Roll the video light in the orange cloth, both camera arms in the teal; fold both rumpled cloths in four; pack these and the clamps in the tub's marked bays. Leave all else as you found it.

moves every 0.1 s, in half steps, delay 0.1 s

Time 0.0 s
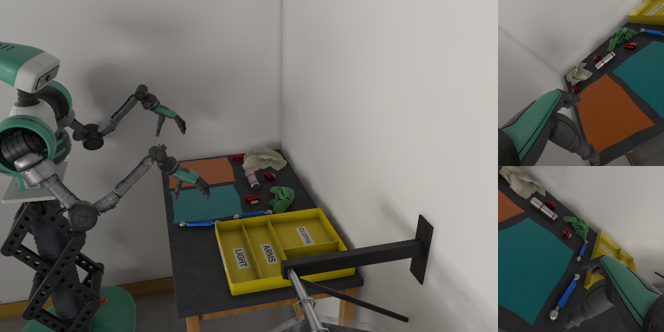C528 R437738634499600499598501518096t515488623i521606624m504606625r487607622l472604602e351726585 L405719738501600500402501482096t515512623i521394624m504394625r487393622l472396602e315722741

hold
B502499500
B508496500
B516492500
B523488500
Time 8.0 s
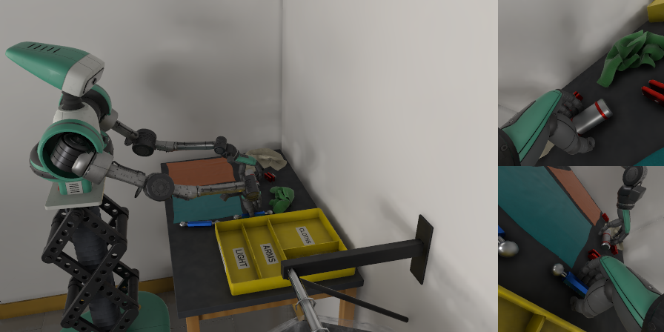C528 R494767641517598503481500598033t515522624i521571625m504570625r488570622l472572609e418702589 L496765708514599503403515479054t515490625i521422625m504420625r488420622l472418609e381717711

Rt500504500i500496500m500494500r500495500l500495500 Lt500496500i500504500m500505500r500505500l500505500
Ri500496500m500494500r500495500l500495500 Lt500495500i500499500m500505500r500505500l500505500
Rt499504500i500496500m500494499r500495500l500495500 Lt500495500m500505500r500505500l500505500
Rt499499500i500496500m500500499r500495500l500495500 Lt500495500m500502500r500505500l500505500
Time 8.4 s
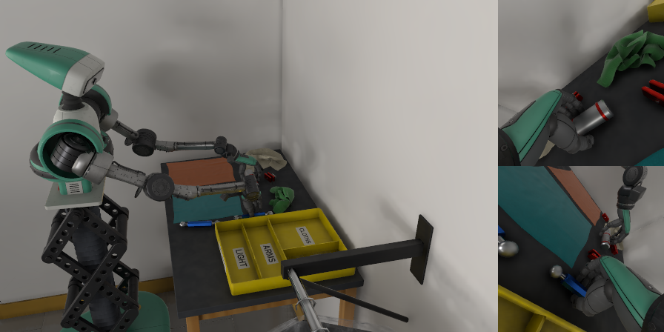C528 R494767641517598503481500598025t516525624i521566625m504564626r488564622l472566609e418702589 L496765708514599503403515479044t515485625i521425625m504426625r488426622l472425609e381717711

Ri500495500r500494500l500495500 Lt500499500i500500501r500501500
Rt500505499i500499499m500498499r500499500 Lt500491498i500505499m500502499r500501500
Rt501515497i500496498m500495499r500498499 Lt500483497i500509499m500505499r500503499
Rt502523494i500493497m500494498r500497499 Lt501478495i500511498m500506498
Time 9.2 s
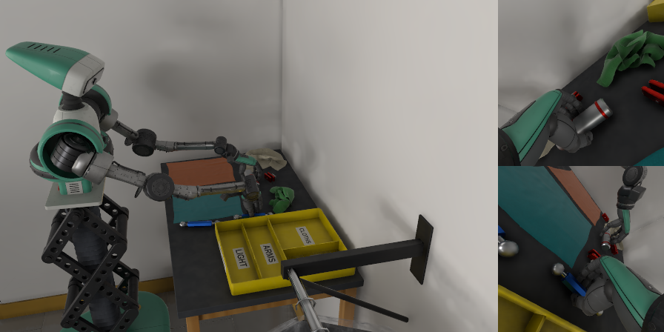C528 R495767641517598503481500598020t517527624i520563625m504562625r487559622l472559609e418702589 L496765708514599503403515479038t516480624i521427625m504428625r487428622l472430609e381717711

Ri500488496
R498496501 L498496501
R495472504500502500500 L494474502
R491448504501504502500 L488450507498502501500
R482438509501512502500 L478438511
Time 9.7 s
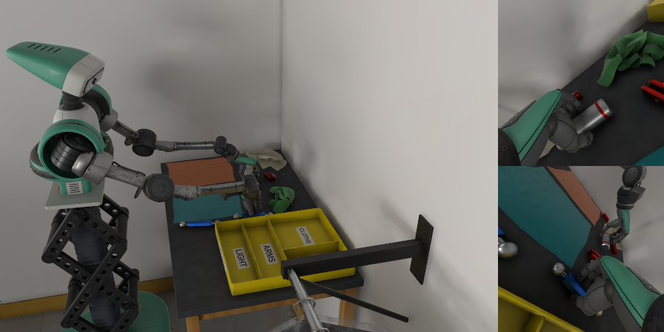C528 R494765641517598503482500598020t516527624i521563625m503562626r488558622l472559609e417703588 L496764709514599503403514479038t516481624i521427625m504428626r487429622l473432609e381717711

R473446510500520500500 L466444518
R466462515500528500500 L458458524
R463474518500534500500e466540465 L454470532
R460482523501536502500t499521493m501492496r500498499e467538470 L449480538
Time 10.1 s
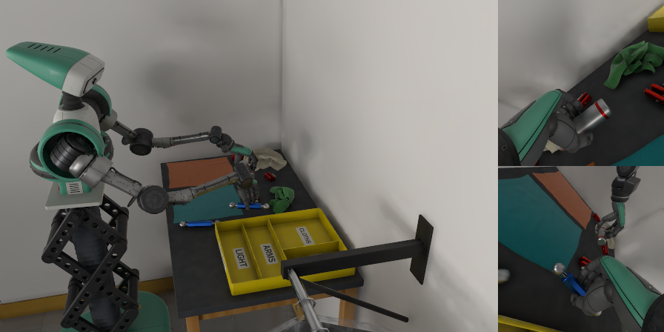C528 R490755643517598501495500600020t516527624i521563625m503562626r488558622l472559609e412711581 L490753712514599502403514480038t516481624i521427625m504428626r487429622l473432609e376719717

R456484525503536500500 L444484542501502502500t498478495r501504499
R453486528503536500500 L439486546
R450486527500536500500 L438486547
R449488528500536500500 L436488545
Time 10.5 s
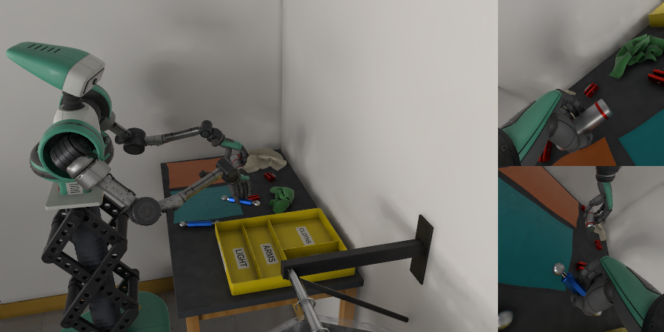C528 R482752648517599497520500598020t516527624i521563625m504562625r488558621l472559609e405718576 L479750720513599503403514481038t516481624i521428625m504428626r488429622l473432609e366721725

R449492528500538500500e472522496 L435490544
R452494529501538502500 L439492538
R453496528501536502500 L441494534500502500500
R456498528500536500500t498521494r500499500e480514510 L445498526
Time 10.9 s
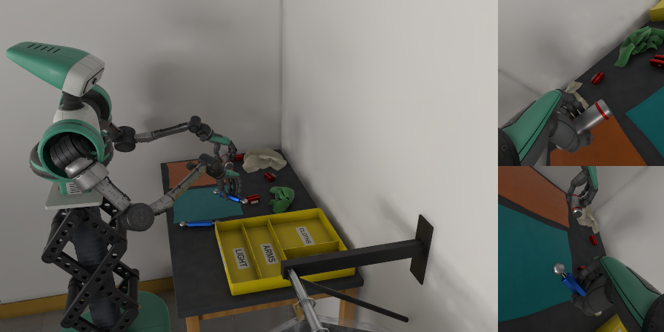C528 R472750653515598492545500589020t516527624i521563625m504562625r488558621l472559609e399723576 L466749729513599503403514481038t515481624i521428625m504428626r488429622l473432609e353721732

R458500527500536500500e491506504 L446500521
R458504527500536500500e496502505 L448502517
R456508525501536502500e497502510 L448504517
R458510527501536502500e499502516 L449508516
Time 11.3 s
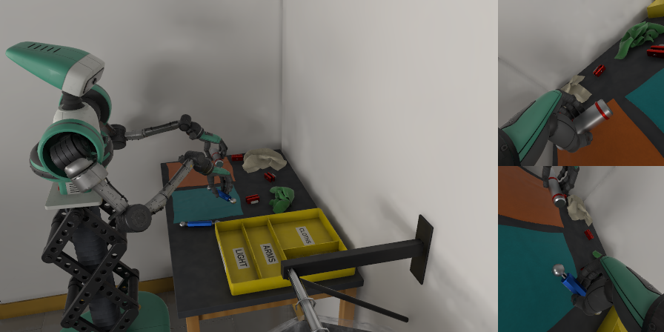C528 R463750658513598489566500575020t515527624i521563625m504562625r488559622l472559609e396725578 L455749734514599502403514482038t515481624i521428625m504428626r488429622l473432609e342721736

R460512527500538500500e500500520 L449512516
R460516527498538501500e493506530 L450516513
R460518527500536500500e483510540 L450516513
R459522528500536500500e475514544 L450520510
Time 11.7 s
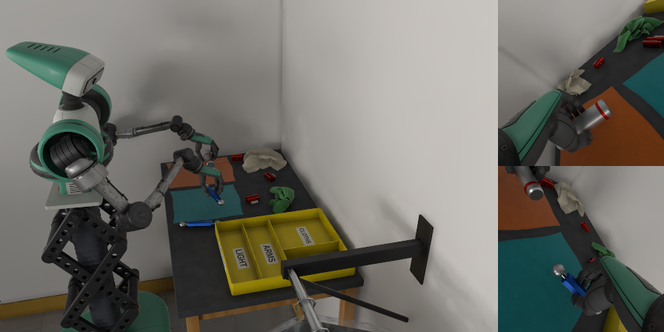C528 R455753664510598486584500555020t515527624i521563625m504562625r488559622l472559609e395726582 L445752737514599502403514482038t515481624i521428625m504428626r488429622l473432609e331719738

R460522527500536500500 L450520507
R462522526500534500500 L454524505
R467522522500530500500 L460522503
R473518518500524500500e487500532 L467518500
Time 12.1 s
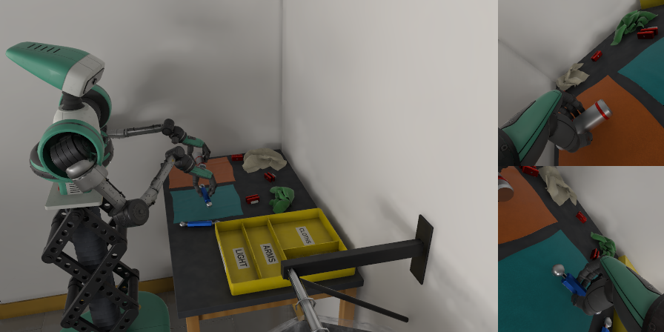C528 R447758669506599484595500532020t515527624i521563625m504562625r488559622l472559609e390728591 L435756739514599502403514482038t515481624i521428625m504428626r488429622l473432609e320718738

R481514514500518500500e498496521 L476512498
R490506507500510500500 L487506500
hold
hold
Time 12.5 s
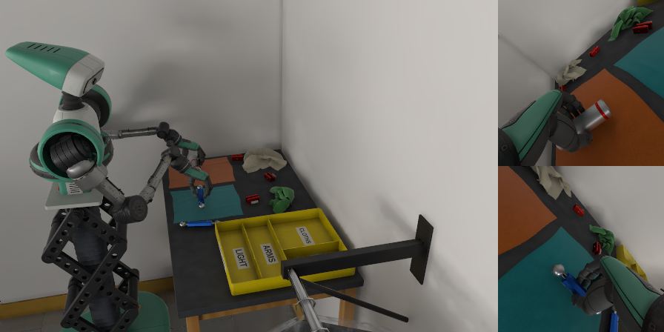C528 R443761673504599483598499519020t515527624i521563625m504562625r488559622l472559609e389728596 L430760739513599502403514482038t515481624i521428625m504429626r488429622l473432609e315717737

Ri500490497r500498499 L499498498
hold
R500504500 L499500498500502500500
R501510502500496500500 L502506499
R502516503500494500500 L502512499500504500500
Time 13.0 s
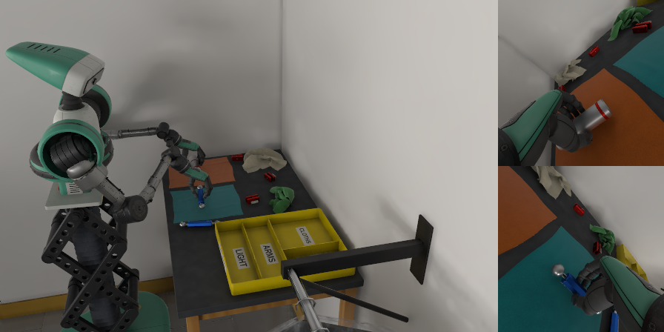C528 R443762673504598483598500519020t515527624i521563625m504562625r487559622l472559609e389728596 L430760739513599502402514483038t515481624i521428625m504429626r488429622l473432609e315717737

R504516502500492500500 L502514499502504499500
R504516502500492500500 L501512502502506499500
R504516502500492500500 L500512500
R504512502500494500500 L500508500500504500500
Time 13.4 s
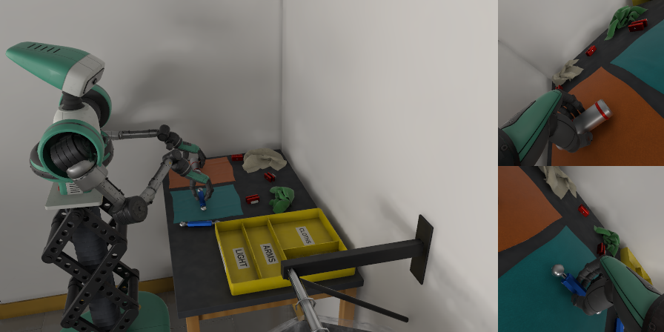C528 R444765673504598483597500525020t515527624i521563625m504562625r487559622l472559609e389728595 L430763739514599502402514486038t515481624i521428625m504429626r488429622l473432609e315717737

R503506500 Li499510498m501509497
L500498500
hold
Rt500521493m500491496r500499500
hold
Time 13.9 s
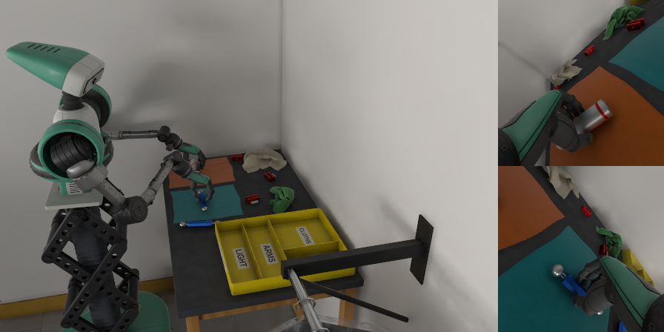C528 R444766674505598483596500527020t515527624i521563625m504562625r487558621l472559609e389728595 L430765739514599502402514487038t515481624i521428625m504429625r488429622l473432609e315716738

L500500500
hold
L499502498
L499504498
L500498500
hold
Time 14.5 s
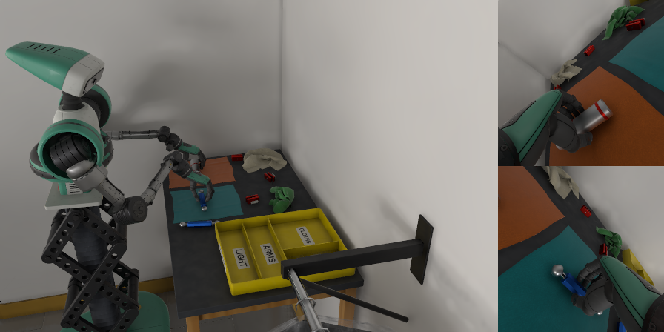C528 R444766673505598483596500527020t515527624i521563625m503562625r487559621l472559609e389728594 L430765739514599502402514487038t515481624i520428625m504429625r488429622l473432609e315717737

hold
R500498500
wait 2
Rt499520494m501491496 Lt499479495i500509498r500503499
R500500500t500510498i500495499m501496498r500499500 L500500500t500490498i500504499m500504499r500502500
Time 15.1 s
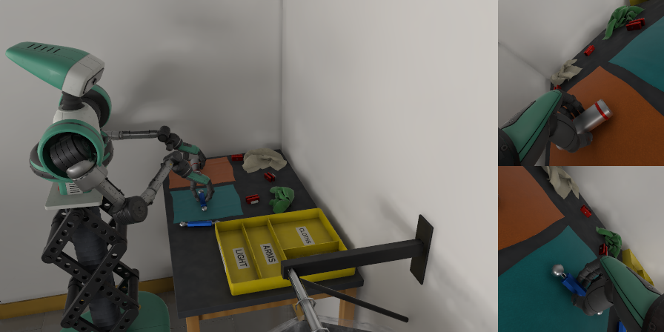C528 R444766674505598483596500527020t515527624i521563625m503562625r487559621l472559609e389728595 L430765739514599502402514487038t515481624i520428625m504429625r488429622l473432609e315717738

Rt500499500i500501500m499500500r500501500 Lt500501500i500499500m500500501r500499500
Rm500501500l500501500 Lm500499500l500499500
Rt500499500i500502500m500502500r500502500l500502500 L499500498t500501500i500498500m500498500r500498500l500498500
Rt500499500i500502500m500502500r500503500l500503500 Lt500501500i500498500m500498499r500498500l500497500
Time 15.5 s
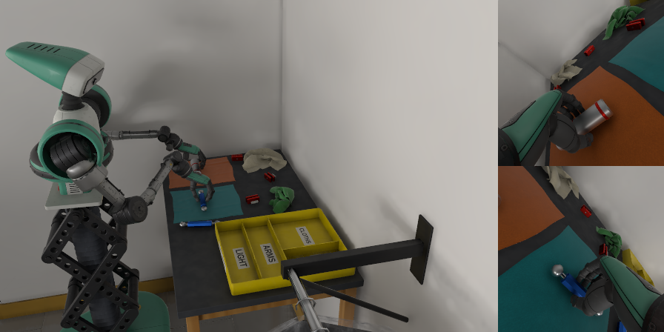C528 R444766674505598483596500527024t516525625i521565625m503563625r487559621l472560609e389728595 L430765739514599502402514487041t516483625i521426625m504427626r488428622l473431609e315717738

Rt500497500i500503500m500503500r500504500l500504500 Lt500503500i500497500m500497500r500496500l500496500
Rt500495500i500505500m500507500r500511500l500509500 Lt500506500i500492500m500492500r500492500l500489500
Rt500498500i500505500l500510500 Lt500504500i500494500m500493500
Rl501509500 Ll500492500
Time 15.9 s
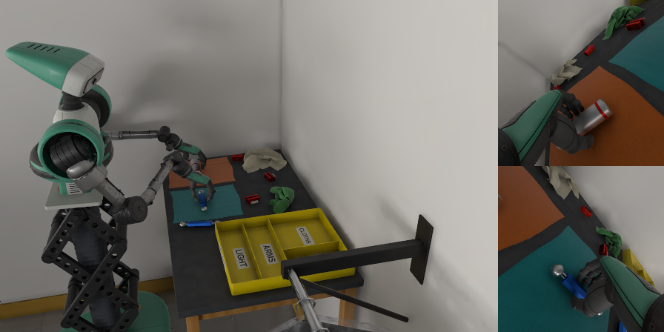C528 R444766674505598483596500527032t515521625i521569625m503569625r487568621l472567609e389728594 L430765739514599502402514487051t515487624i521420625m504421626r488421622l473422610e315717737

Lr500498500l500496500
hold
hold
R499494498 L500498500
R500472497t499495500i500506500m500506500r500506500l500506500 L500496500
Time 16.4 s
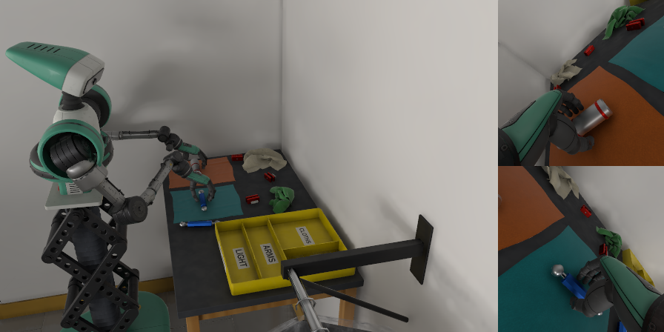C528 R444766674505598483596500527034t516522625i521571625m503571625r487572621l473574609e389728594 L430765739514599502402514487055t515488624i521419625m504419626r488418622l472417610e315717737

R501448494500498500500 L500492500
R500446490500488500500 L500488500
R500460483500478500500t500498500 L500486500501498502500
R501474474500470500500 L500486500
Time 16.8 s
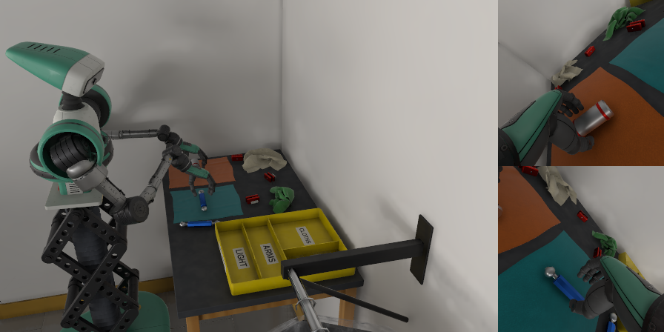C528 R444758672506598484595500532045t515517625i521577626m503577625r487577621l473579609e390728593 L430763739514599502402514487055t515488624i521419625m504419626r488418622l472417610e315716738

R499480466500466500500 L502486499
R498486457500464500500 L500486500
R497488452501464502500 L500486500
R496492448501462502500 L499486498498498501500
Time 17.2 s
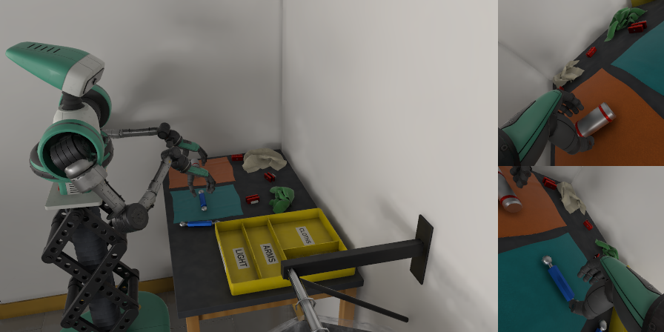C528 R444754665510599486585500553046t515516625i521577626m503577625r487577621l473580609e392728582 L430760739513599503402513486055t515488624i521419625m504419626r488418622l473417610e316716738

R496492445501462502500 L499486498
R496494445500462500500 L500486500
R496496445500464500500 L500486500
R496500448500464503500 L500486500
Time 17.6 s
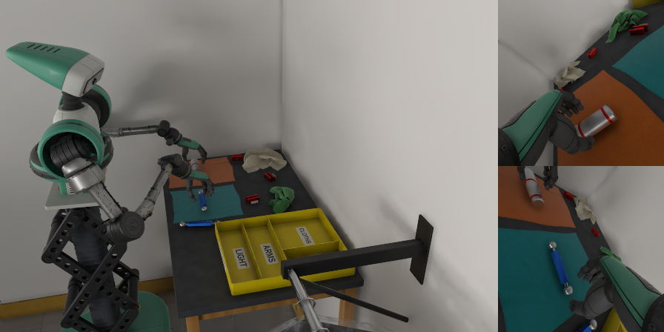C528 R443752654513599489567500574046t515516625i521577625m503577625r487577621l473580609e392727566 L430758739513599502402513485055t515488624i521419625m504419626r488418622l473417610e316715739

R498500451500464503500 L498488501
R500502453501464502500 L497488500501500502500
R498504454501464502500 L497488500500498503500
R498508454501464502500 L499486498
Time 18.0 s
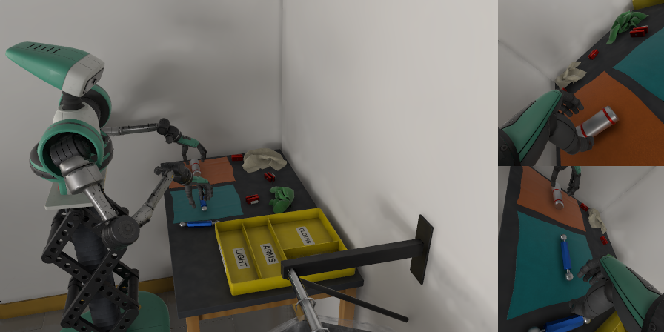C528 R443753645514599493546500589046t515516625i521577625m503577625r487577621l473580609e392722552 L430755739512599502402512485055t515488624i521419625m504419626r488418622l473417610e316715740

R499510456500464503500 L497488500
R499514456498462501500 L494488499500498500500
R499516456500464500500 L494488499501496502500
R499516458501466502500 L493490498500496503500
